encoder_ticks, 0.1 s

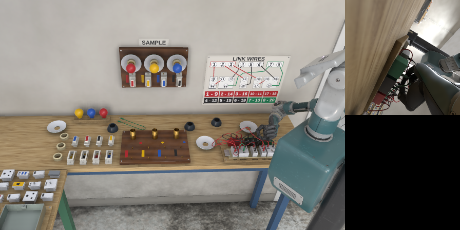R joints 39 70 -73 73 -22 96 -30, 382 -277 917, 36 92 -18, -93 37 1, 0, tips 17 38 107, 19 54 109, 6 45 62, -10 43 56, -22 41 51. Torso joints 755. Base. Camera -172 774 1916, 59 -52 -63, -64 -77 3
2490,2847,1214,2878,1801,3141,1703,0,17,38,107,19,54,109,6,45,62,-10,43,56,-22,41,51,755,0,0,2048

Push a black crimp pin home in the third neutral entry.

2489,2843,1213,2872,1799,3142,1700,0,22,64,85,25,28,86,6,45,62,-10,44,56,-21,41,52,755,0,0,2048
